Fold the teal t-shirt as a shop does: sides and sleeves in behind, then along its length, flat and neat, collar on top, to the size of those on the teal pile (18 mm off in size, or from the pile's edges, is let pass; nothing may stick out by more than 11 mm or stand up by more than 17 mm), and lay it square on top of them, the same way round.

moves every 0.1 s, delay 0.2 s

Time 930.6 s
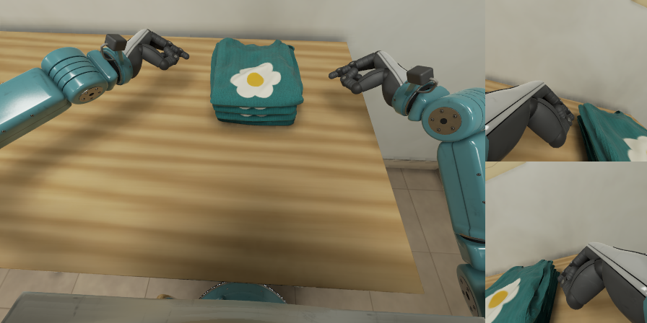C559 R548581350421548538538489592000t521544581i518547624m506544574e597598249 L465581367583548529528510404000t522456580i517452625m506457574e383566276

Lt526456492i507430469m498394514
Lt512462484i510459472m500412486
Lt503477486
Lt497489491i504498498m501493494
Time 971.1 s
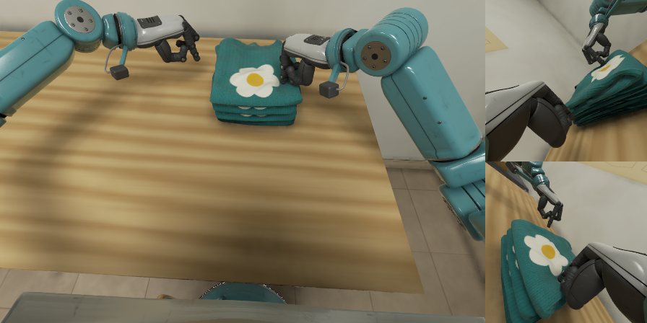C559 R523586355481595523443470577000t521544580i517547624m506543574e591581280 L470585372544585528425552459000t521456581i518452625m506456574e395562290

R500502499i499504501
R500502498
R500502497i499505502
R500502497i499505502
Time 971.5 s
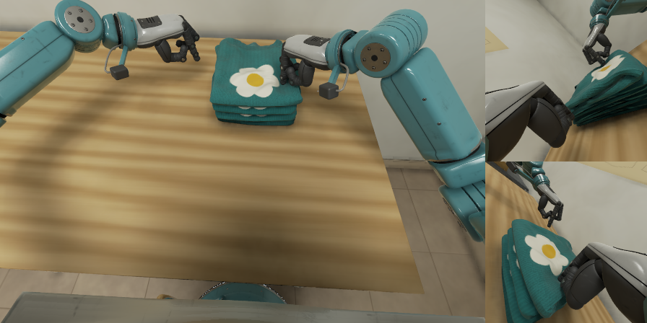C559 R523587354481595523443470577000t521544580i517547624m506543574e591581279 L470585372544585528425552459000t521456581i518452625m506456574e395562290

hold
R499502498i500501500
R499502497
R499502497i500500499
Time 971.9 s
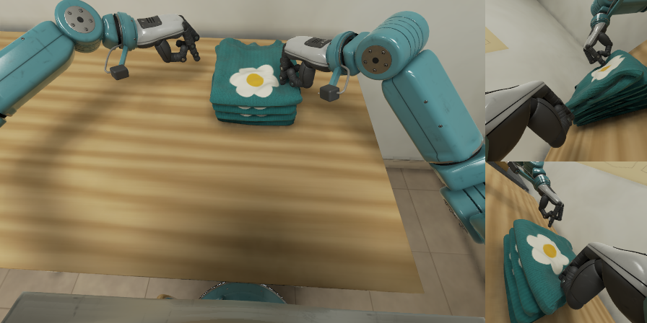C559 R523587353481595523443470577000t521544580i517551625m506543574e591582279 L470585372544585528425552459000t521456581i518452625m506456574e395562290

R499502498
Ri500499500
hold
hold
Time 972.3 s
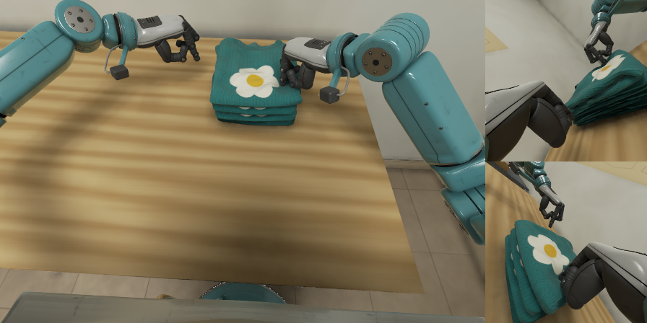C559 R523587353481595523443470577000t521544580i517549625m506543574e592582278 L470585372544585528425552459000t521456581i518452625m506456574e395562290

hold
R499500499i500498499
R499497499
R499494500i501497499
R500492500i500501500
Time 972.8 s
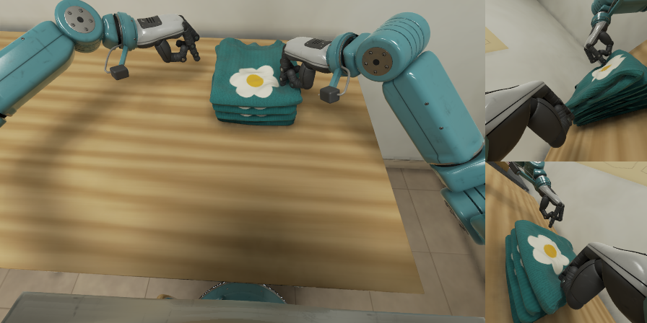C559 R523587353481595523443470577000t521544580i517549625m506543574e592582279 L470585372544585528425552459000t521456581i518452625m506456574e395562290

R500490500i500501500
R500489500
R500489499
R501490497
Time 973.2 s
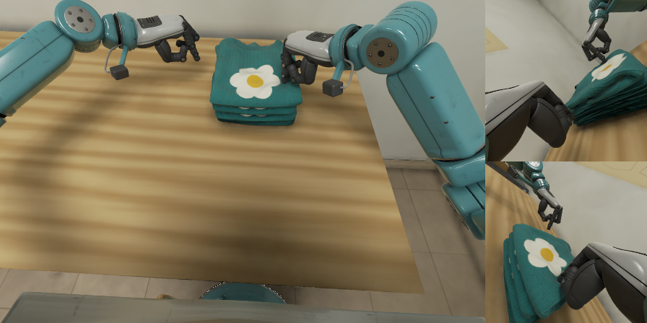C559 R523583352481595523443470577000t521544580i518545624m506543574e591581280 L470585372544585528425552459000t521456581i518452625m506456574e395562290

R502491495
R502492493
R502493492499499499500
R503494492
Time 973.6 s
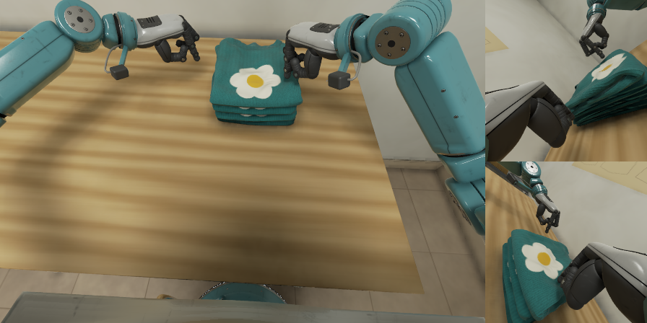C559 R523579351481595523443470577000t521544580i518545623m506543574e592579281 L470585372544585528425552459000t521456581i518452625m506456574e395562290

R503496494
R502497495
R501498497
hold
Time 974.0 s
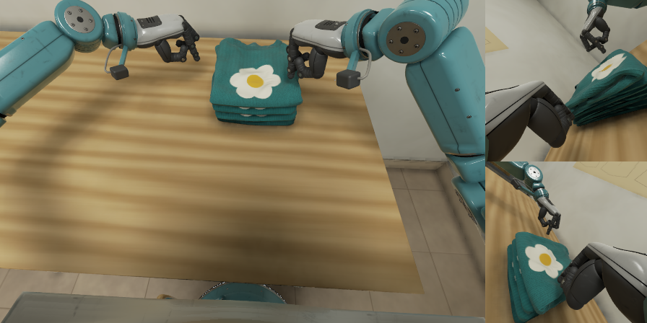C559 R524577348482596522442471576000t521544580i518545623m506543574e593578281 L470585372544585528425552459000t521456581i518452625m506456574e395562290

hold
R501503499
R502505498
R503506496501500501500
R503507496
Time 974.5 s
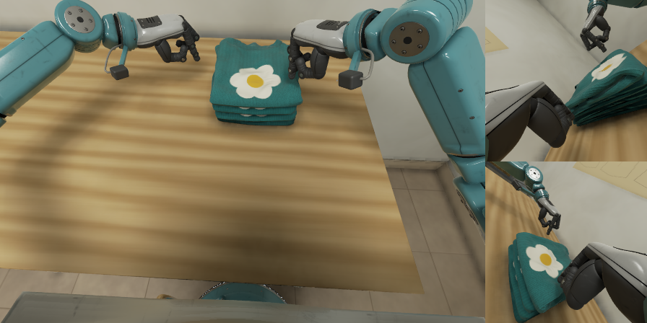C559 R525577347482596522442471576000t521544580i518545623m506543574e594578280 L470585372544585528425552459000t521456581i518452625m506456574e395562290

R503508496
R502507497500501500500
R501506498
R500505500
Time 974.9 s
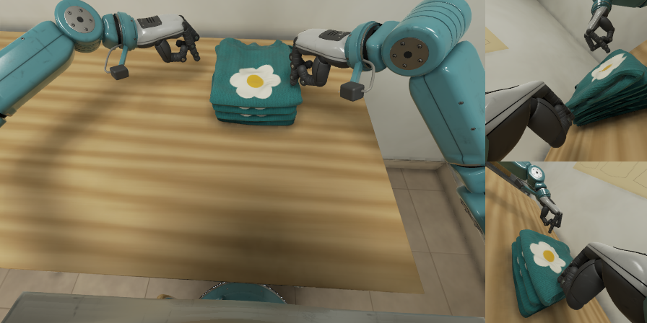C559 R526580345481595523443470576000t521544580i518545623m506543574e596580277 L470585372544585528425552459000t521456581i518452625m506456574e395562290

R500506500
R500506500
R500505500
R500505500
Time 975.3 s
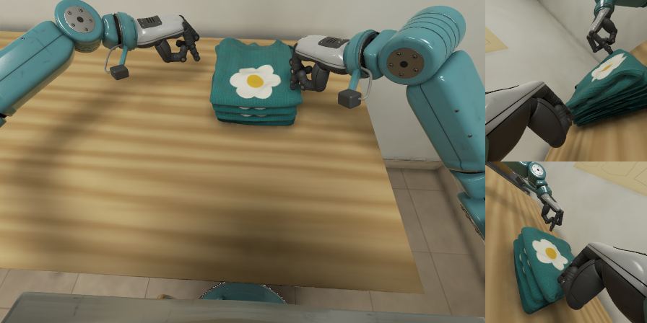C559 R526582345481595523443470577000t521544580i518545623m506543574e596581276 L470585372544585528425552459000t521456581i518452625m506456574e395562290

R500506500
R500505500
R500503500
hold
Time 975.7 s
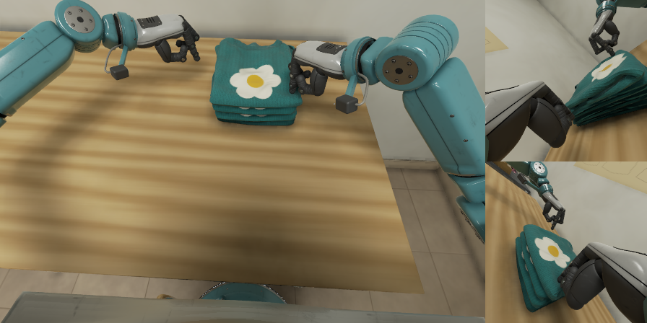C559 R526584345481595523443470577000t521544580i518545623m506543574e596582275 L470585372544585528425552459000t521456581i518452625m506456574e395562290

hold
hold
R500502500
R500504500
R500505500
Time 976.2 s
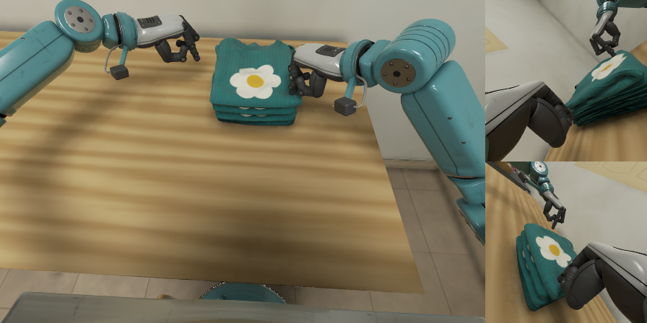C559 R526585345481595523443470577000t521544580i518545623m506543574e596583274 L470585372544585528425552459000t521456581i518452625m506456574e395562290

hold
hold
hold
R499501500i499503501
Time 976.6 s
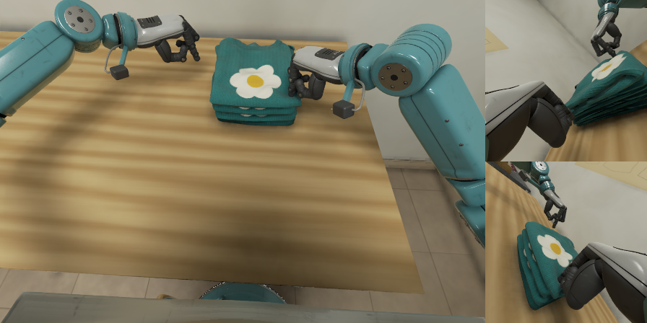C559 R526587345481595523443470577000t521544580i518545624m506543574e596583274 L470585372544585528425552459000t521456581i518452625m506456574e395562290

R499502499
R498502498i499503501
R498501498i499504501
R497501498i499504501
Ri499504501
R498502499i499505501
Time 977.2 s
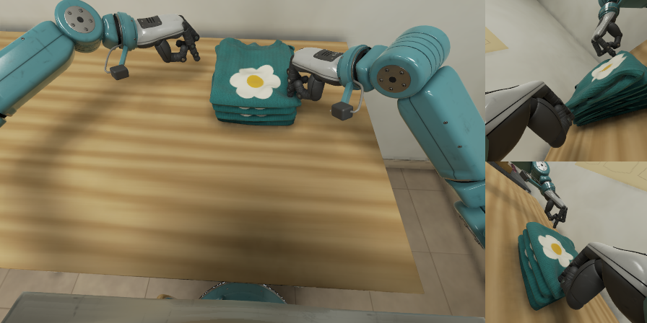C559 R526587345481595523443470577000t521544580i517547624m506543574e596584274 L470585372544585528425552459000t521456581i518452625m506456574e395562290

R498502498
Ri499505502
Ri499506502
R499501500i499504501
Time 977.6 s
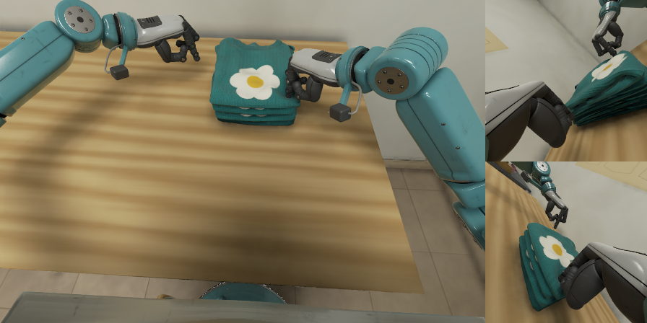C559 R525587344481595523443470577000t521544580i517547624m506543574e596584273 L470585372544585528425552459000t521456581i518452625m506456574e395562290

hold
hold
R499498500i500501500
R499494500i500499500
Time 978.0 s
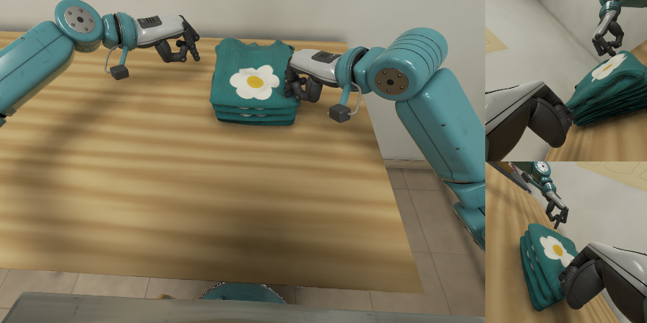C559 R525587344481595523443470577000t521544580i517550625m506543574e596584274 L470585372544585528425552459000t521456581i518452625m506456574e395562290

R500491500i500499500
R500489500
R500489501501499500500i500498499
R501489502501498501500
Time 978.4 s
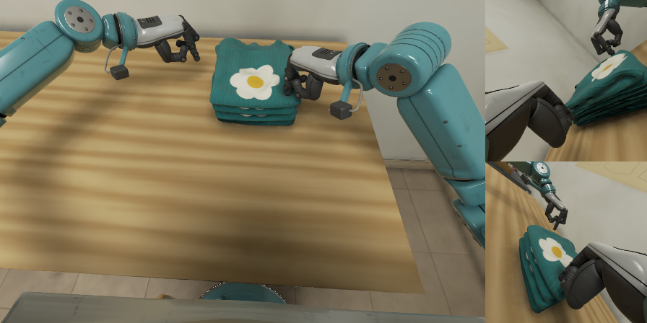C559 R524585344481595523443470577000t521544580i517550625m506543574e596583274 L470585372544585528425552459000t521456581i518452625m506456574e395562290

R503489506502498501500
R504489510502497501500i500499500
R506490514503496501500i500500501
R507491518503495502500
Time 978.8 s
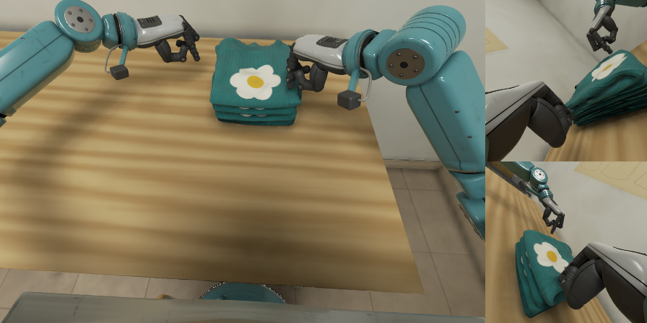C559 R525580345480595524442468575000t521544580i517548624m506543574e596581276 L470585372544585528425552459000t521456581i518452625m506456574e395562290

R509493520503495502500
R509496520503496502500
R510499518504496502500
R511502517504495502500
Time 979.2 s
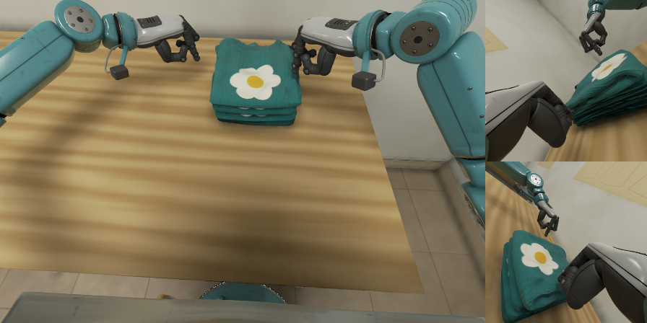C559 R528576352476593526437464569000t521544580i517547624m506543574e596578278 L470585372544585528425552459000t521456581i518452625m506456574e395562290

R513503517503495502500
R514504517503495503500
R514505516504495503500
R513506515504495502500
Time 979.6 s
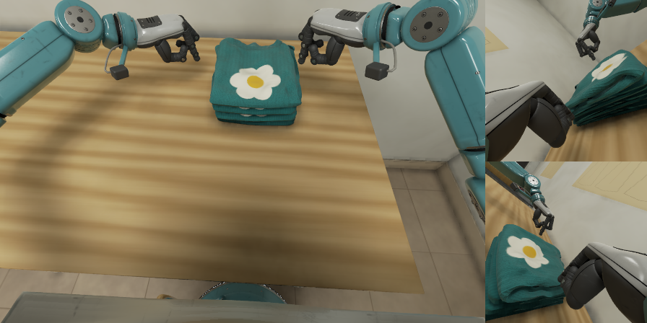C559 R532576360471591529434459563000t521544580i517547624m506543574e597577279 L470585372544585528425552459000t521456581i518452625m506456574e395562290

R511506513503496502500
R510506511503496502500
R509507509502496502500
R508508507502497502500
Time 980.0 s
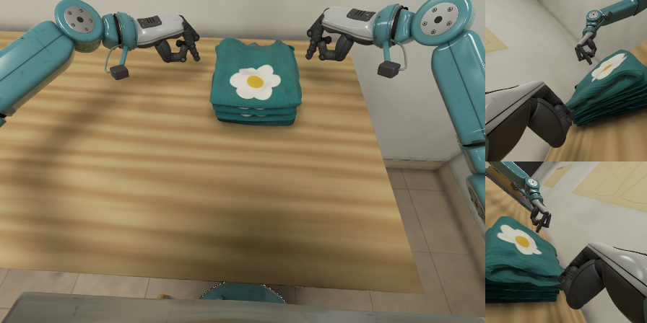C559 R538579366465588531431453556000t521544580i517547624m506543574e597577279 L470585372544585528425552459000t521456581i518452625m506456574e395562290

R506509506502498501500
R505510505502498501500
R504509504
R503507503501499501500
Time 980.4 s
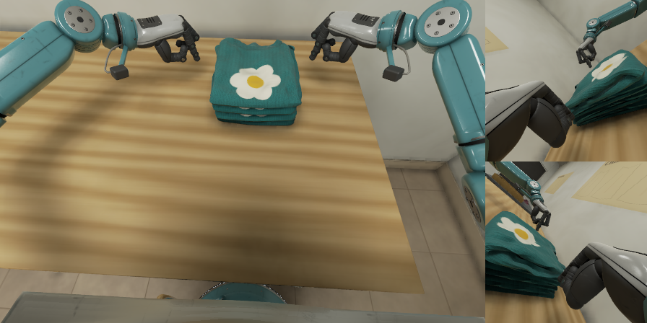C559 R541582370461586532430450551000t521544580i517547624m506543574e595577280 L470585372544585528425552459000t521456581i518452625m506456574e395562290

R502504502
hold
hold
R500500500499502501500 L500500501499498499500
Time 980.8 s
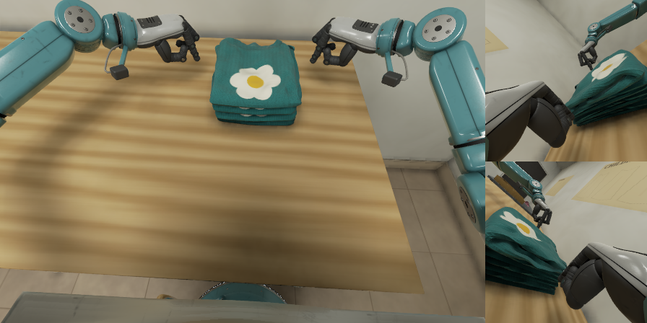C559 R542585371460585533430448549000t521544580i517547624m506543574e594578280 L470585372544585528425552459000t521456581i518452625m506456574e395562290

R500500499498504503500 L501500502498496498500
R500500499497505504500 L501500503497495496500
R499500499496506504500 L500500503496494495500
R499500500495507505500 L500501504496493495500
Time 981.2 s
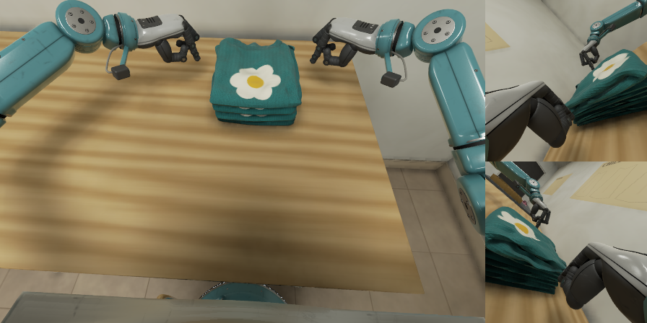C559 R542585371459585533431448550000t521544580i517547624m506543574e595579279 L470585373544585528426552457000t521456581i518452625m506456574e395562289

R499501499495508506500 L501501504495492495500
R500500499495509507500 L502501504494491494500
R499500499494509507500 L501500504494490493500
R499500499494510508500 L501500505494490493500
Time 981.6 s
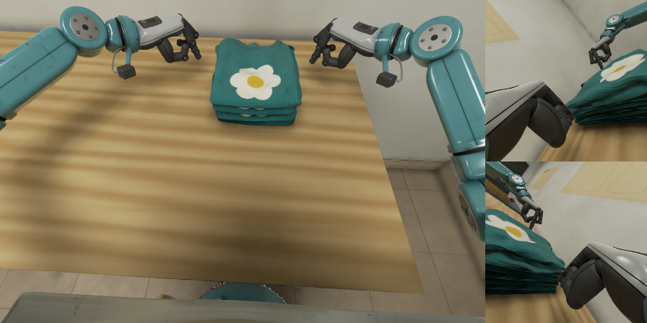C559 R542585371456584532440447560000t521544580i517547624m506543574e595581277 L471585374547584527435554447000t521456581i518452625m506456574e394562289

R499501498494511508500 L501500505493489492500
R500501498493512508500 L501501505492488492500e497491502
R499500499493512509500 L501501506492488492500e497490502
R499501499492512510500 L501501506492487491500
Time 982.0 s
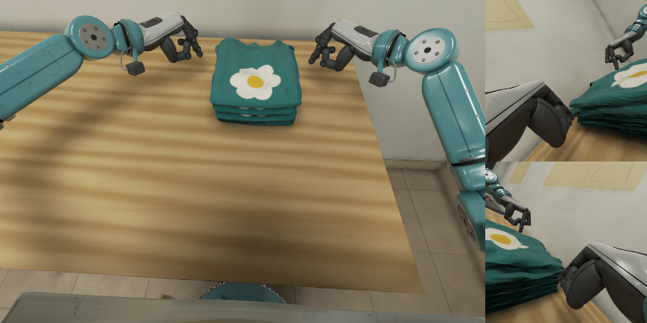C559 R541585370451581531458447574000t521544580i517547624m506543574e596584274 L472585376552581527451554431000t521456581i518452625m506456574e393561289

R499501498492513510500 L502501505491487491500
R498501498492513509500 L502501506491487490500
R498501498492513509500 L502501506491486490500
R498501498491514510500 L502501507491486491500
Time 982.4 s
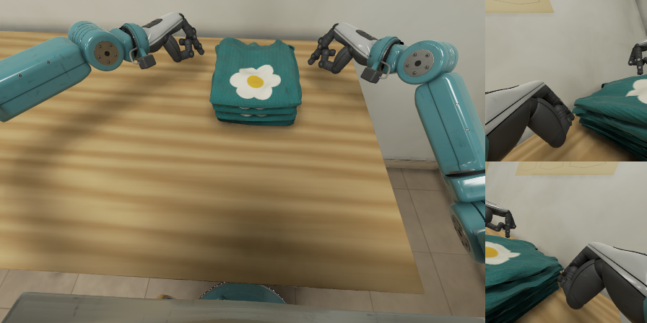C559 R541585369446578532481452585000t521544580i517547624m506543574e594587271 L472585379557577527472550418000t521456581i518452625m506456574e393559289

R498501498492514510500 L502500507491486491500
R499501498492513510500 L501501506491486490500
R499501498492513510500 L501501506492486491500
R499501498492513509500 L502501506492487491500
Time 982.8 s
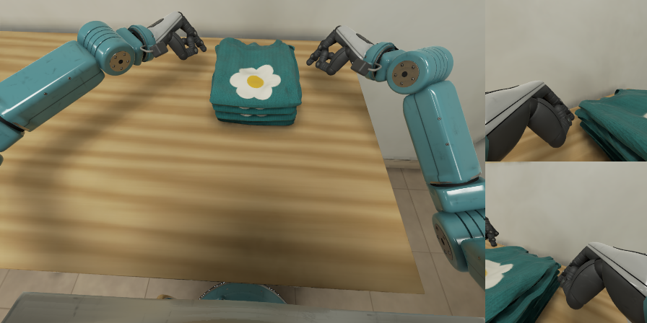C559 R540585369441574534505462592000t521544580i517547624m506543574e589592269 L473585381562573529496540408000t521456581i518452625m506456574e397567289

R499501498492513509500 L502501505492487491500
R498501498493512509500 L501501505492488492500
R498501498493511508500 L501501505493489492500
R500501500500500500500 L499501499502502502500
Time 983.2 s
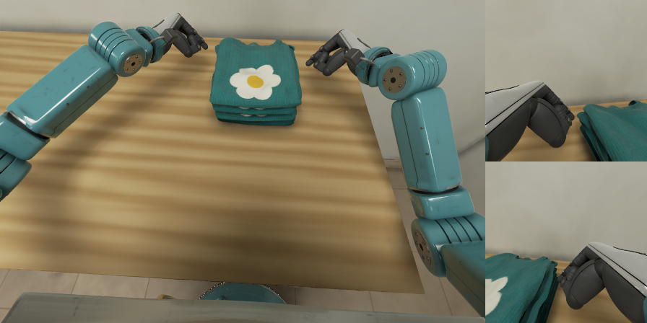C559 R539585368438569537528475593000t521544580i517547624m506543574e583596268 L474585384566568533519527406000t521456581i518452625m506456574e403574289

hold
L498499499
hold
hold
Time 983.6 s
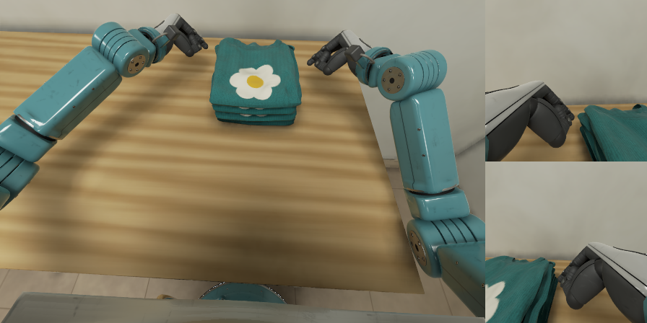C559 R540585368438568538531476592000t521544580i517547624m506543574e582596267 L474586384566568534522526406000t521456581i518452625m506456574e404575288

Re503498501
Re517492502
Re530484503
Re533479503
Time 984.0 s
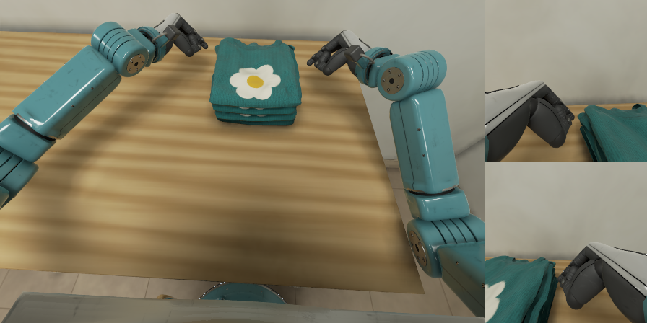C559 R540586368438568538530477592000t521544580i517547624m506543574e583596267 L474586384566568534522526406000t521456581i518452625m506456574e404575289

Re531476504
Re529475504
Re526474505
Re523473505
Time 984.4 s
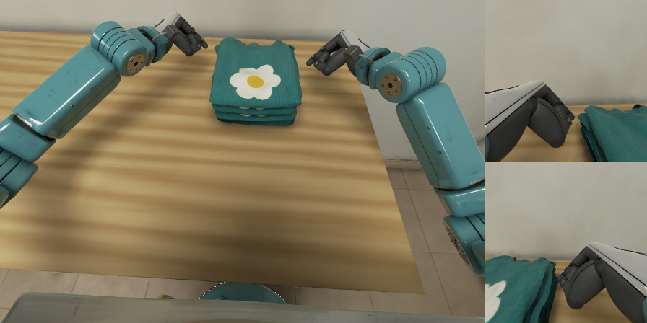C559 R540585368438569538530476592000t521544580i517547624m506543574e595588269 L474585384566567534522526406000t521456581i518452625m506456574e404575289

Re517479504
hold
hold
hold
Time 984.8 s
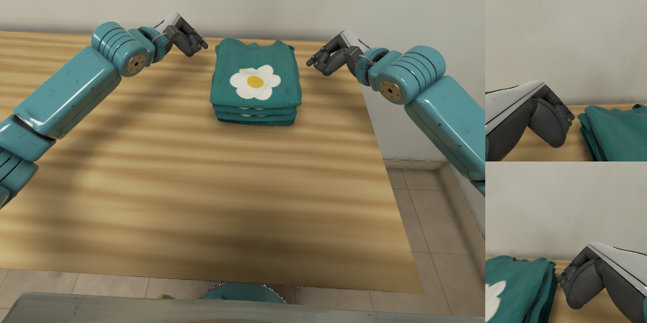C559 R540585368438568538530476592000t521544580i517547624m506543574e605578271 L474586384566568534522526406000t521456581i518452625m506456574e404575289

R498500500 L501500502
R496501500 L503500504
R494502499 L505501506
R493503499 L507502506
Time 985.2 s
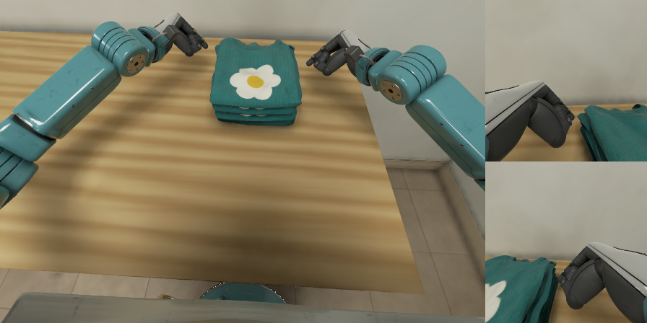C559 R540585368438568538530476592000t521544580i517547624m506543574e605578271 L474585384566568534522526406000t521456581i518452625m506456574e404575289

R493503499 L508502506
R493504500 L507503505
R493504500 L507503503
R493504500 L507504502
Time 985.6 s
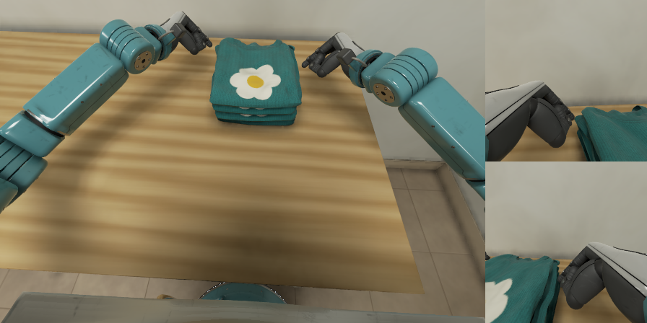C559 R537586368438568538530476592000t521544580i517547624m506543574e603579271 L477586387566567534522526406000t521456581i518452625m506456574e407575291

R495504500 L506504501
R496503500 L505504500
R497502500 L504503500
R497502500 L503503500
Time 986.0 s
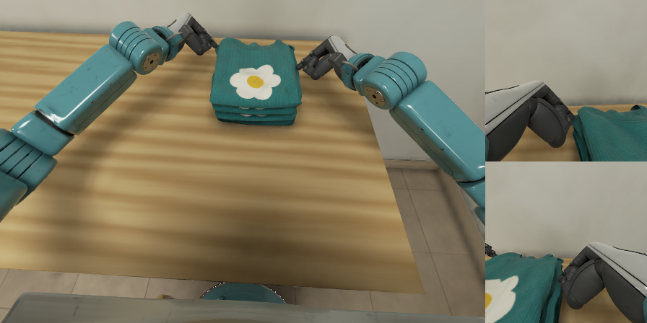C559 R534588368438568538530476592000t521544580i517547624m506543574e601581272 L480588388566568534522526406000t521456581i518452625m506456574e410576292

R496502501 L503503500
R495502501 L503502500
R495501500 L504502500
R496501500 L504501499
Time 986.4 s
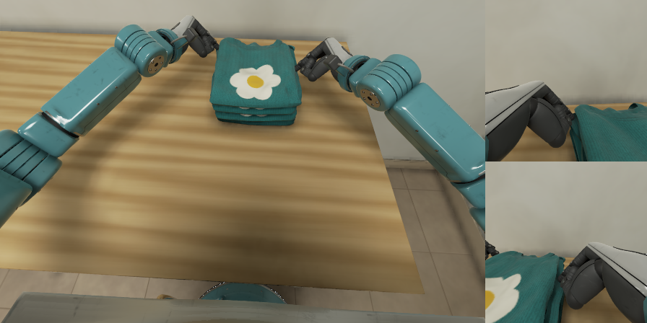C559 R533589368438568538530476592000t521544580i517547624m506543574e600582272 L481589388566568534522526406000t521456581i518452625m506456574e411576292

R496501500 L504501499i499500500
R496501500 L504501500
R495501500i499502501 L504501500
R496502501 L504501500
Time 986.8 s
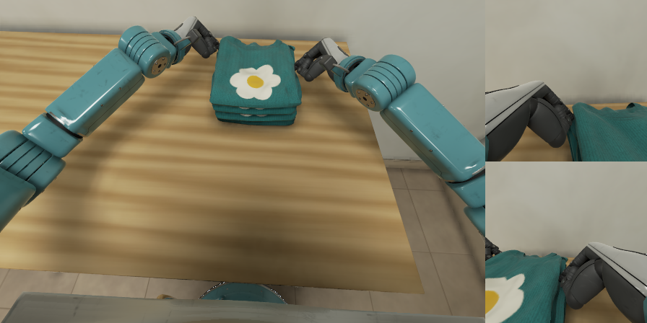C559 R531589368438568538530476592000t521544580i517547624m506543574e599582273 L483589388566567534522526406000t521456581i517452625m506456574e413577292

R498502501
hold
Ri500501500
hold
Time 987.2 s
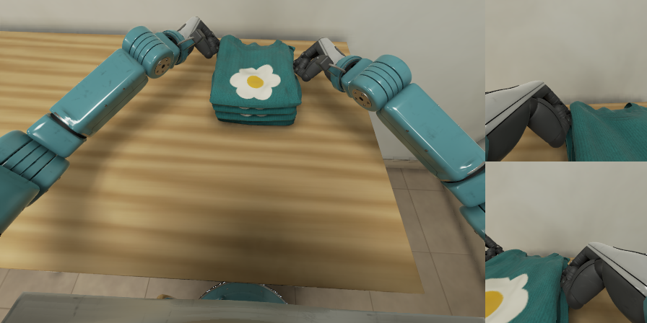C559 R529589368438568538530476592000t521544580i517548624m506543574e598583273 L484589388566567534522526406000t521456581i517452625m506456574e414577292

hold
R499501500i499504501
Ri499504502
Ri499504502
Ri500499500
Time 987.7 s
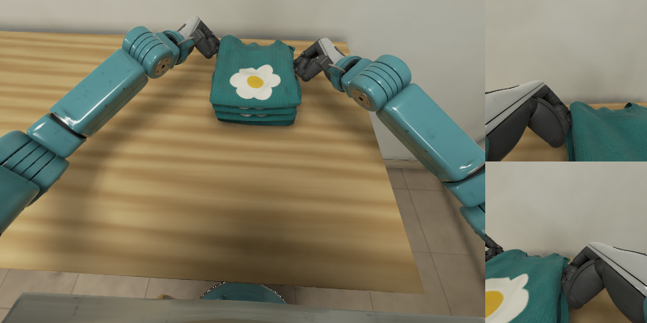C559 R529589368438568538530476592000t521544580i517549625m506543574e598583273 L484589388566567534522526406000t521456581i517452625m506456574e414577292

Ri500498499
Ri500497499
hold
Ri500501500
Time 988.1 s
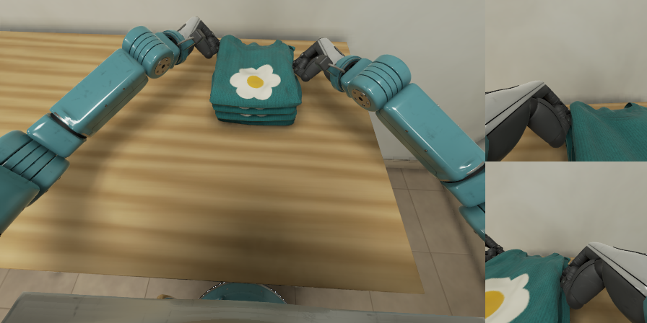C559 R529589368438568538530476592000t521544580i517548624m506543574e598583273 L484589388566567534522526406000t521456581i517452625m506456574e414577292

Ri499500500
Ri500501500
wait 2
R500499500 L500499500
R500497500i500501500 L500497500
R501496500 L500495501
R502495500i499502501 L499494501
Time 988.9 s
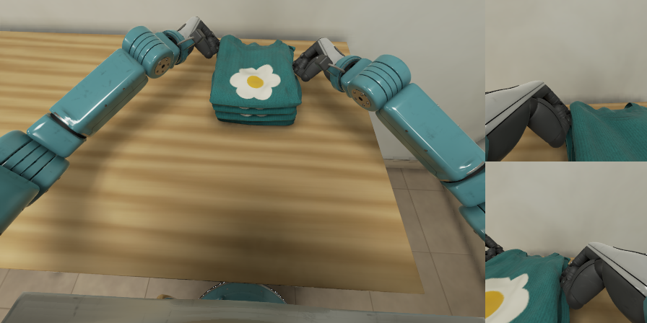C559 R529589368438568538530476592000t521544580i518546624m506543574e598583273 L484589388566567534522526406000t521456581i517452625m506456574e414577292

R504496500i499502501 L497496500
R505497500e506494501 L495497500
R506498500 L493498501
R507498500 L492498501
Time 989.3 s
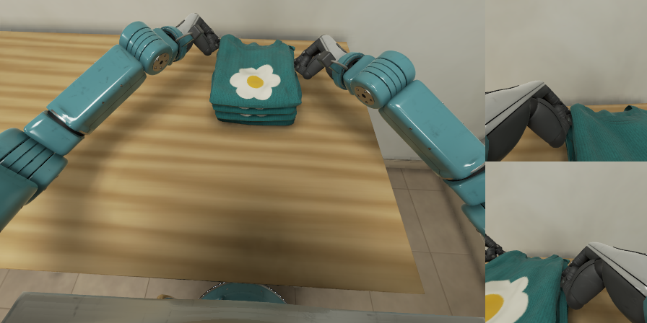C559 R530587368438568538530476592000t521544580i517546624m506543574e598582273 L484587388566568534522526406000t521456581i517452625m506456574e413576292

R509498500 L491498500
R509499500 L491498500
R510499499 L490499501
R511498499 L490498501e491494499
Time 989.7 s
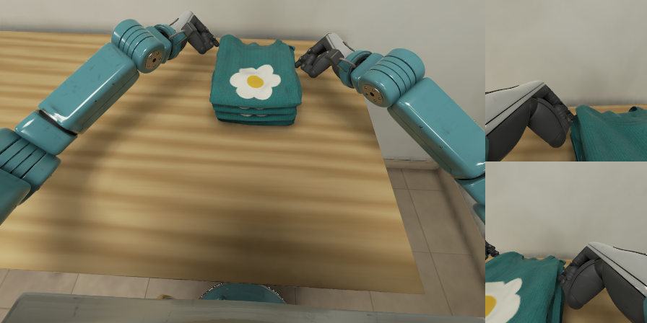C559 R533586368438568538530476592000t521544580i517547624m506543574e601580273 L480586388566568534522526406000t521456581i517452625m506456574e411576292

R511496499 L489497501
R510496500 L489496500
R506497500 L494498500
R502499500
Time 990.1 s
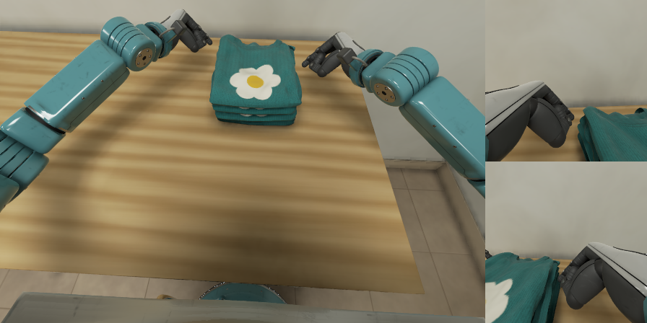C559 R538586367438568538530476592000t521544580i517547624m506543574e604578271 L476585389566567534522526406000t521456581i517452625m506456574e407574291

hold
hold
hold
R500500498 L500498500
R501500495 L502496500
